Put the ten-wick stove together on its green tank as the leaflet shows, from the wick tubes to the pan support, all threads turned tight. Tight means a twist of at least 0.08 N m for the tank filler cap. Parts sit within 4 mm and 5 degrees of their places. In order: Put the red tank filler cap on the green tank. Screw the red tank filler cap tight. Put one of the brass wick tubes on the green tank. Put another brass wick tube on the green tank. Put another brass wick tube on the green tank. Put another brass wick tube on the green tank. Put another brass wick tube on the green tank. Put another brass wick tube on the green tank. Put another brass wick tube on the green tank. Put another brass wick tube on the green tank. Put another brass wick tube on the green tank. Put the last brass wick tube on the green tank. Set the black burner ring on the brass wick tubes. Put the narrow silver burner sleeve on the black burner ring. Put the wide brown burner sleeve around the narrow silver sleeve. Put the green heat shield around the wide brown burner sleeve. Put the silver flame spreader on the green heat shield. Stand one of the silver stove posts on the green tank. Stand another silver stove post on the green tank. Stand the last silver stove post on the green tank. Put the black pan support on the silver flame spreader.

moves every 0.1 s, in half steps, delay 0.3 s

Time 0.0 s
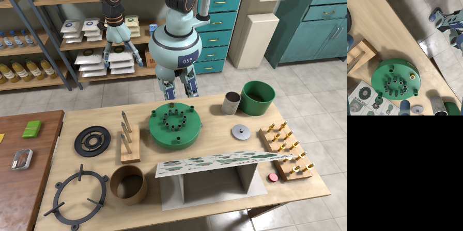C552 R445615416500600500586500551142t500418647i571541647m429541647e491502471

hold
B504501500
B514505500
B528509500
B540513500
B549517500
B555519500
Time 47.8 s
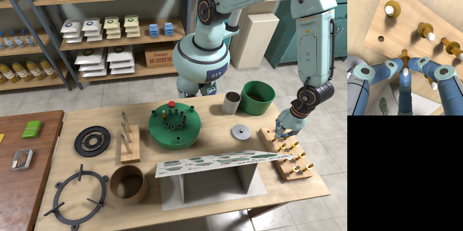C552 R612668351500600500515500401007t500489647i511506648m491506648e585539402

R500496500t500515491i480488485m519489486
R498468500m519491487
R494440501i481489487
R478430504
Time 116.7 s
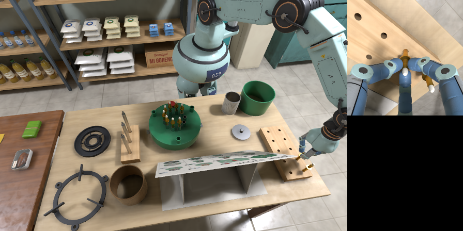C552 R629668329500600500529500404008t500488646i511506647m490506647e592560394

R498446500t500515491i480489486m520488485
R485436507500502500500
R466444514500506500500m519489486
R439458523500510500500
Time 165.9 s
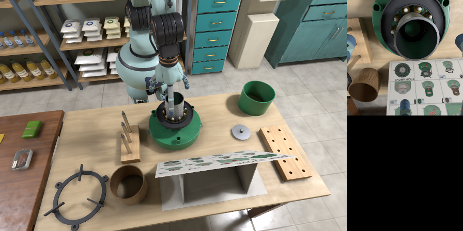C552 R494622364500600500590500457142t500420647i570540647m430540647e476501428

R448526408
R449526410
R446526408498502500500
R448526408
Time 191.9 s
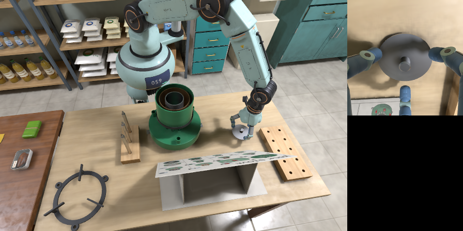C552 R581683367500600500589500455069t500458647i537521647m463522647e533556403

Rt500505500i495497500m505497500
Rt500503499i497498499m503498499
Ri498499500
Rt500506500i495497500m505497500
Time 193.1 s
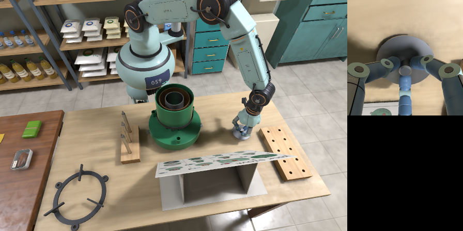C552 R580684367500600500589500455017t500484647i514508647m485509647e534557402

Rt500513493i483490489m517490490
Rt500513493i482490489m517490490
Rt500510495i485491491m514492492
hold
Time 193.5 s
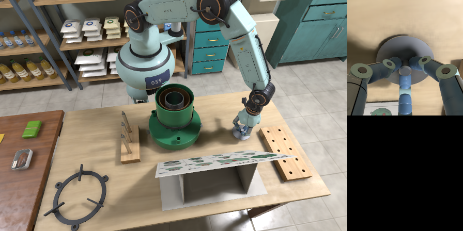C552 R580684367500600500589500455013t500486647i512507647m487507647e534557402

hold
Ri485492491
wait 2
R500492500
R500464500
R500434500
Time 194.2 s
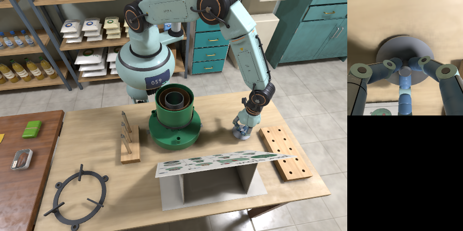C552 R580684367500600500589500455011t500486646i512507647m488507646e534557402

R500412502
R500400502t500511494
R498398500t500513493i483490489m516491490
R490396502t500514492i481489487m518490488
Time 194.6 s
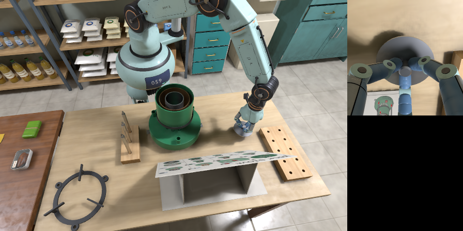C552 R580674367500600500589500455011t500486646i512507647m488507646e532551404

R476400502t500515492i480488487m519489488
R460406503
R442418505
R428430505i480489487
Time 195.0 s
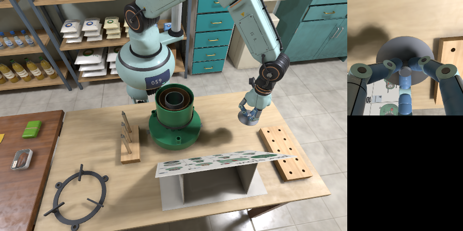C552 R579652367500600499589499455011t500487646i512507646m488507646e525537408

R418440505
R412450506
R406456507
R400462508
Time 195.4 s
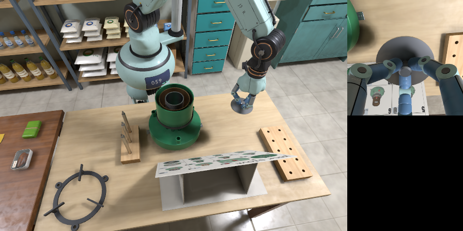C552 R565634368500600499589499455011t500487646i512507646m488507646e513522414

R398468509
R398472509
R400476509
R400476508
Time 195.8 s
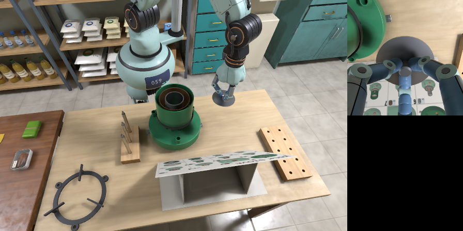C552 R544625370501600499589499455011t500487646i512507646m488507646e499510420

R399476507
R399478507
R402484508
R412496508
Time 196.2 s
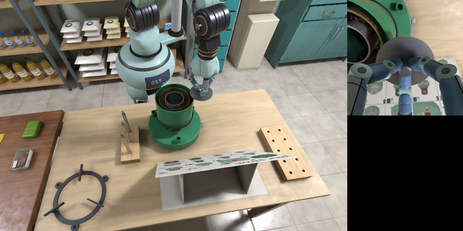C552 R522619372501600499589499455011t500487646i512507646m488507646e485502427

R438516503
R464534501
R484546499
R496542499
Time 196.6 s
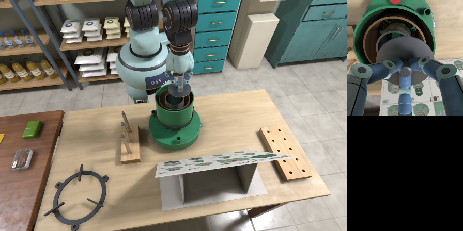C552 R502617374501600500589499455011t500487646i512507646m488507646e476498435

R500522500
Rt500514492
R500500500t500510495i486492492m513493493
R500500500
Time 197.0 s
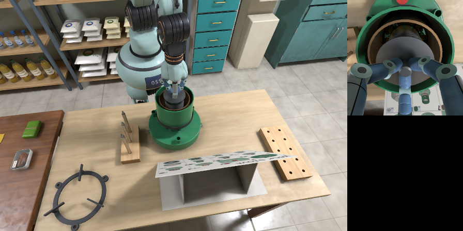C552 R499626374500600500589500455011t500487646i512507646m488507646e477500430

R500502500
R500504500m514493492
R500506500
R500506498
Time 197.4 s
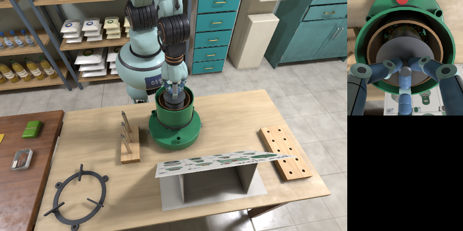C552 R499626374500600500589500455011t500487646i512507647m488507646e477500430

R500508498
R500508500
R500508500
R500508500
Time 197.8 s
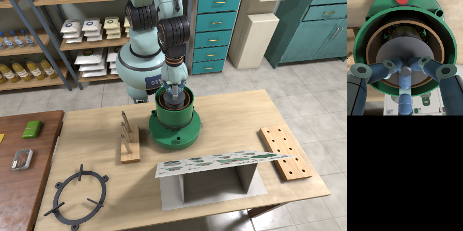C552 R499627373500600500589500455011t500487646i512507647m488507646e478500429

R500510500
R500510500
R500500500t500511494i484492491m514492492
Rt500512494i483491490m515491491
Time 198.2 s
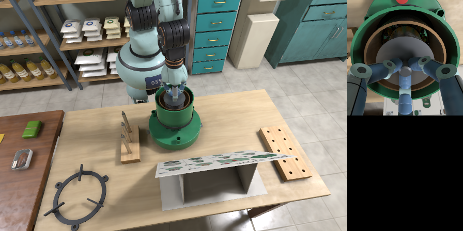C552 R499629373500600500589500455011t500487646i512507647m488507646e478501427

hold
R500500500
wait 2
Rt500510495i487493492m513493493
Rt500504499i495497498m505497498
Rt500499500i501500500m499500500
R500496500t500497500i502501500m497501500
R500476500t500495500i504502500m496502500
R496454499t500491500i508505500m493505500
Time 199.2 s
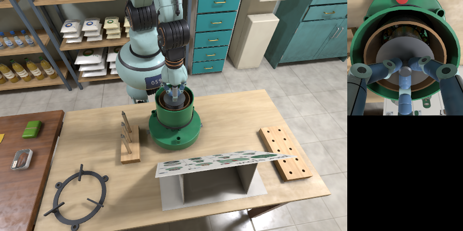C552 R499629373500600500589500455013t500486647i512507647m487507647e478501427

R484450499500504500500t500493500i507504500m494504500
R469462496500510500500i504503500
R447480488500518500500m499501500
R423496482500524500500
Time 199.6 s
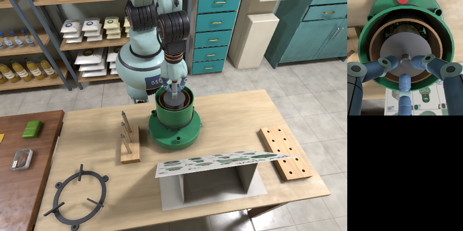C552 R498623373500600500589500455026t500478647i518510647m482510647e476500431

R413514480500526500500
R407524481500528500500
R409530480500528502500
R409530480500530502500
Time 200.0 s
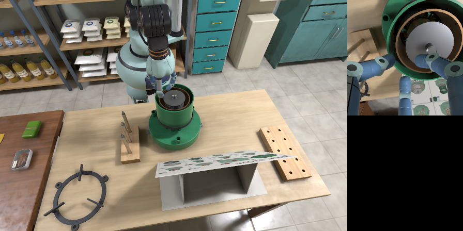C552 R485619371500600499582499442032t500476646i521512647m479512647e472498435

R409530480500530502500
R407532481498528502500
R413536482498526502500
R422538484500524502500
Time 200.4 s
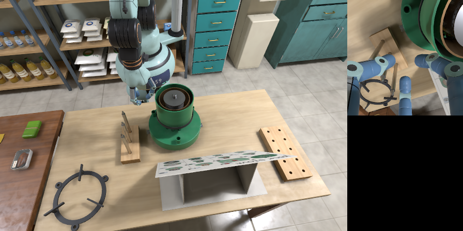C552 R465625366501600500567499426032t500476646i521512647m479512647e469500428

R445540488500518502500
R470538493498510502500
R489524498
hold
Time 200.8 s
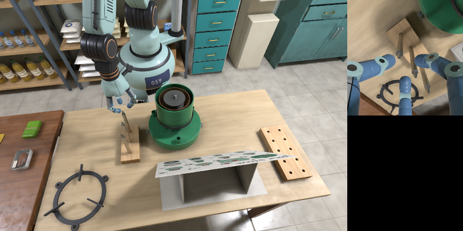C552 R447633363501600500552500415032t500476646i521512647m479512647e462503419

R500500500
hold
R500504500
R505522507
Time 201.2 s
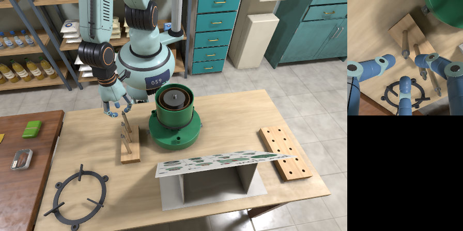C552 R444637362500600499550499413032t500476646i521512647m479512647e460506414

R510542512
R508548509
R503542504
R500524500
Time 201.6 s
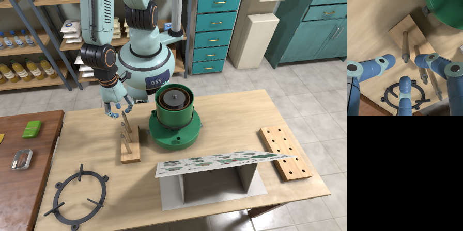C552 R445641363500600499550500413032t500476646i521512647m479512647e460506413

R500508500
R500500500500500500500
hold
Rt500505500i495497500m504497500
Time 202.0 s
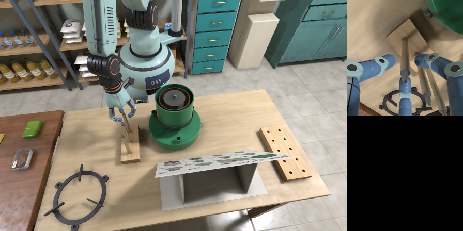C552 R446648364500600500550500413032t500476646i521512647m479512647e459510407

hold
R500500500500502500500t500505500i495497500m504497500
Rt500505500i495497500m504498500
R500500500500500500500t500505500i495497500m504498500
Rt500505500i495497500m505498500
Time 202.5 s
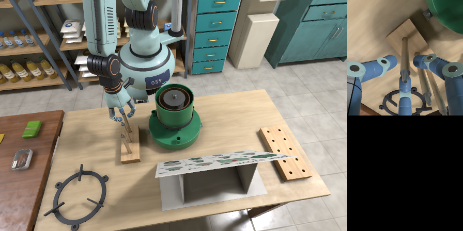C552 R446648364500600500550500413025t500480647i517510647m482510647e459510407

Rt500505500i495497499m505498500
Rt500505500i495497499m505497500
Rt500503498i495497497m504497497
Rt500508495i487492492m512493492
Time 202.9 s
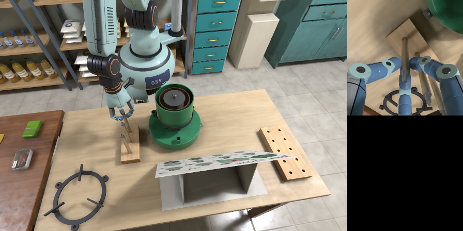C552 R446648364500600500549500413013t500486647i512507647m486508647e459510407

R500496500t500514491i481489486m519489487
R500468500t500515491i480489486m519489487
R502436500500498500500
R510422498t500514492
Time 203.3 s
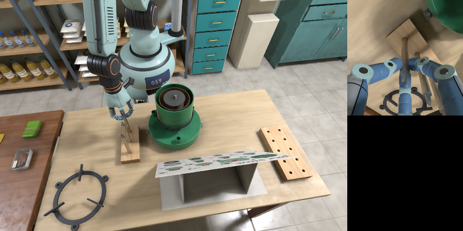C552 R446648364500600500549500413009t500487646i510506647m488507646e459510407

R523424492502496500500i481489487
R551438478502490500500
R577450467500486500500
R593468462500484500500
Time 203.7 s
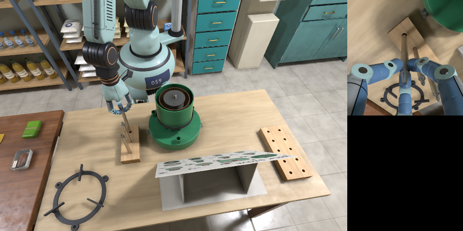C552 R446636364500600499550499413008t500488646i509506646m489506646e461505416

R598484459500484500500
R602494459500482498500
R604496458500482498500
R602496459500482498500
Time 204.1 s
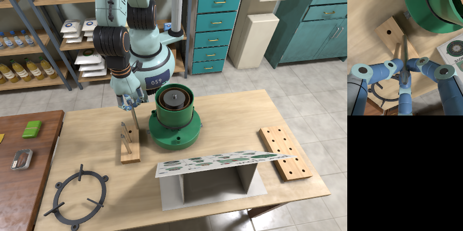C552 R462625357499600500558500418008t500488646i510505646m489506646e467502421

R603498463502482498500
R609498476500482498500
R608496492500482498500
R607496517500482498500
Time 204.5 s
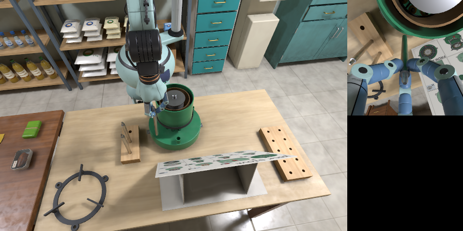C552 R484624348499600500568500427008t500488646i510505646m489506646e474506415

R600498536500482498500
R590496556500482498500
R579496575500482498500
R560496593500482498500
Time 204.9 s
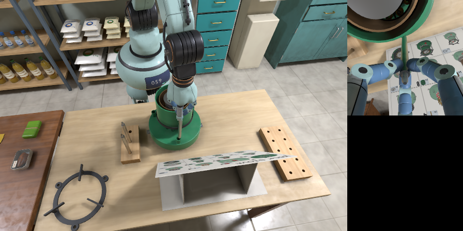C552 R508623347499600500577501437008t500488646i510505646m489506646e483509413

R539496601500482498500
R514496605502482500500
R493496607502482500500
R478502592502486500500
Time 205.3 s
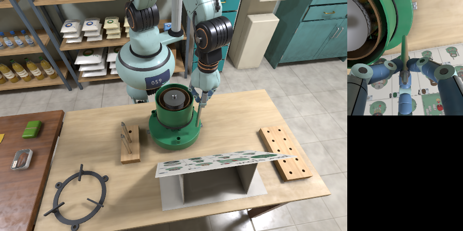C552 R525622362499600499585500448008t500488646i510505646m489506646e488506421

R469510573502488500500
R469520542502492500500
R477524517502494500500
R486516503
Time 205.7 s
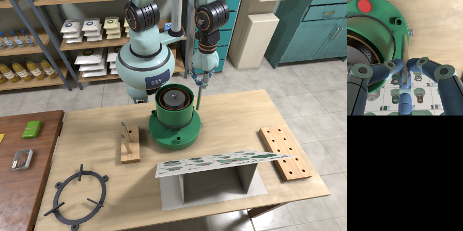C552 R526622384500600499591500459008t500488646i510505646m489506646e484500433

R496506499
hold
hold
hold
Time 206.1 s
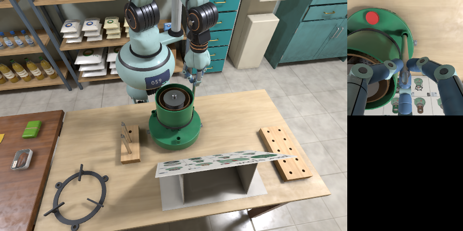C552 R521626390500600500593500464008t500488646i510505646m489506646e482499435

R500502502
R500506502502500498500
R500508502
R500508502
R500510502
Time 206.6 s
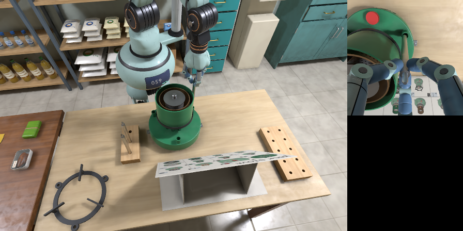C552 R521626390500600500593500464008t500488646i510505646m489506646e482499435

R500510500
R502510498
R500508500
R500508500
